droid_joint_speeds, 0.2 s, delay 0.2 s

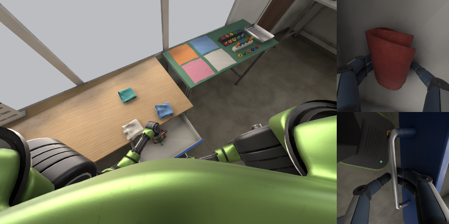R joints -101 -34 106 18 -77 70, 72 -84 712, 34 16 -93, 83 41 38, 6, tips 0 -12 145, 12 12 145, -12 11 146. L joints -31 -14 92 26 -95 55, 282 65 706, 15 6 -99, -89 -43 -16, 80, tips 0 50 146, 12 -48 147, -12 -47 147. Torso joints 680. Base. Head -5 66. Camera 90 -6 1663, 41 -4 -91, -9 -100 0

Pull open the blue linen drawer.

[-0.03, -0.01, 0.05, 0.00, -0.02, 0.04, 0.84, 0.000, 0.000, 0.000, 0.000, 0.000, 0.000, 0.000, 0.000, 0.000, 0.03, -0.15, 0.15, -0.06, 0.05, -0.04, 0.33, 0.000, 0.000, 0.000, 0.000, 0.000, 0.000, 0.000, 0.000, 0.000, 0.000, 0.000, 0.000, 0.00, 0.00, 0.00]
